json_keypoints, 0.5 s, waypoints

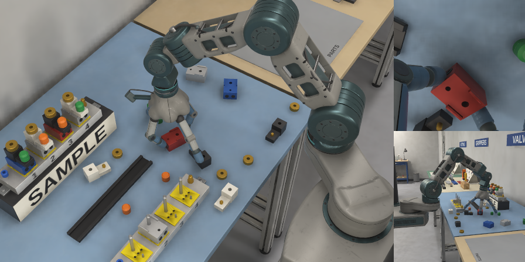R 561 31 27, -12 4 -99, -31 -95 0, 50, tips 0 -35 157, 116 0 145, 0 35 157, -116 0 145. Base. Camera -19 742 1149, 37 -52 -77, -82 -57 0
{"arm": {"points": [574.6, 26.3, 146.4, 571.7, 64.1, 27.2, 549.7, -2.7, 27.4], "thumb": [0.0, -34.7, 156.6], "index": [115.7, 0.0, 144.9], "middle": [0.0, 34.6, 157.0], "ring": [-116.1, 0.0, 144.6]}, "base": [0.0, 0.0, 0.000]}

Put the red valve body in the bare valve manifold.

{"arm": {"points": [566.0, 38.7, 162.8, 559.0, 69.6, 43.7, 546.1, 15.4, 43.5], "thumb": [0.0, -22.0, 152.2], "index": [102.7, 0.0, 153.2], "middle": [0.0, 14.4, 149.4], "ring": [-103.1, 0.0, 152.9]}, "base": [0.1, 0.0, 0.000]}
